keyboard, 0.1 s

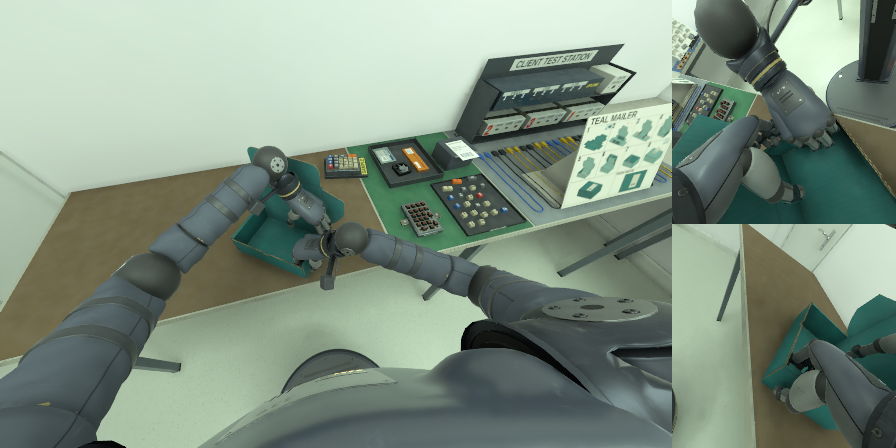R -82 595 282, -6 100 2, -95 -6 32, 5, tips 14 36 124, 21 55 125, 4 55 123, -13 56 121, -28 54 109. L -86 530 364, -17 98 8, -92 -19 33, 71, tips 15 -2 124, 21 -89 126, 4 -88 124, -13 -92 121, -27 -92 108. Base. Head -15 54. Camera 1427, 0 81 59, 100 0 0

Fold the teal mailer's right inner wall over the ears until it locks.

R> x5 thumb 0 0 -1 L> a1 r7 z6 middle 0 -1 0
